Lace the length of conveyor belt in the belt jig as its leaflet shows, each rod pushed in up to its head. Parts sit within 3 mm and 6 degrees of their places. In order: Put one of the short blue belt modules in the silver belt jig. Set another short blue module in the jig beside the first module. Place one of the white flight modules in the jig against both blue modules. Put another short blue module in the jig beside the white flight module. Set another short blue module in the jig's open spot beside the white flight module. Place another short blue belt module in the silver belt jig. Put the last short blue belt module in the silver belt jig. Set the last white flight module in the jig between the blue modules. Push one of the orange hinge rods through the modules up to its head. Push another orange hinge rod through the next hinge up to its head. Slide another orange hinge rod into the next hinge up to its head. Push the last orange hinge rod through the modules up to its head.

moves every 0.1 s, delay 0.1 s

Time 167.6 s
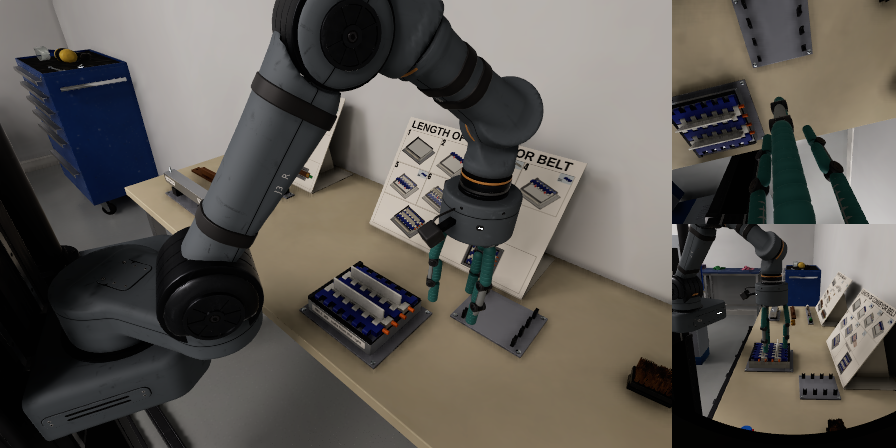C533 R550609364500600501597500474063e499509345

hold
hold
hold
hold
hold
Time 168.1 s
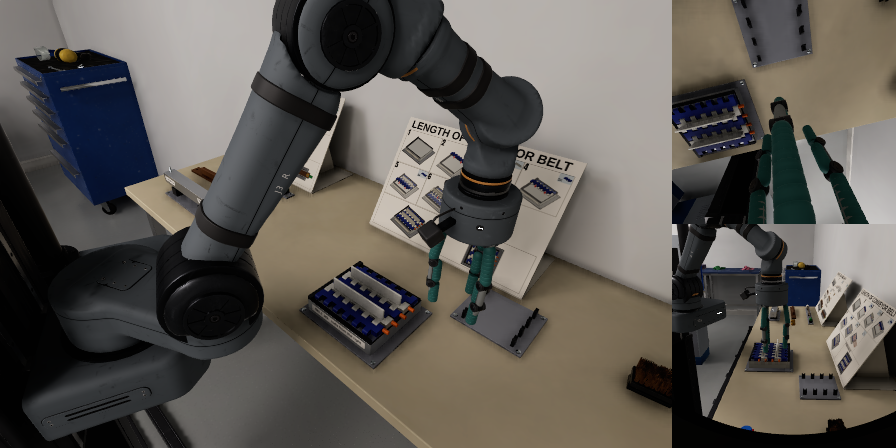C533 R549609364500600500597500474064e499509345

hold
hold
hold
hold
hold
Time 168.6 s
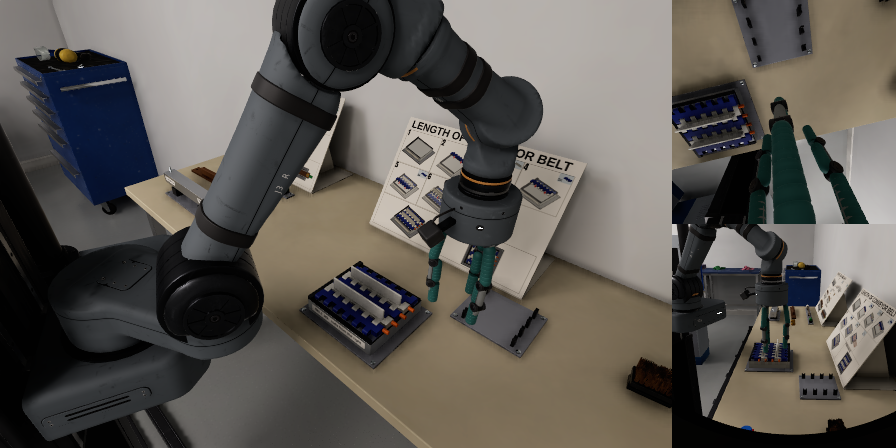C533 R549609364500600500597500474064e499509345

done
